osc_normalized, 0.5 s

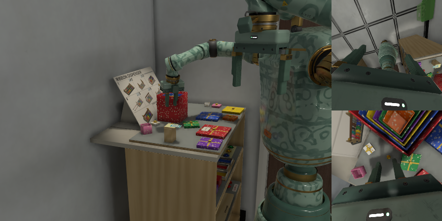R 477 -391 130, 5 -20 -98, -97 -26 0, 32. L 379 379 368, 1 0 -100, 50 -86 0, 110. Base. Camera 664 1003 502, -11 -95 -28, -99 12 -3

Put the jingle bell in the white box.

[0.004, 0.007, -0.373, -0.004, 0.004, -0.020, 0.43, 0.000, 0.000, 0.000, 0.000, 0.000, 0.000, -1.00, 0.000, 0.000, 0.000]
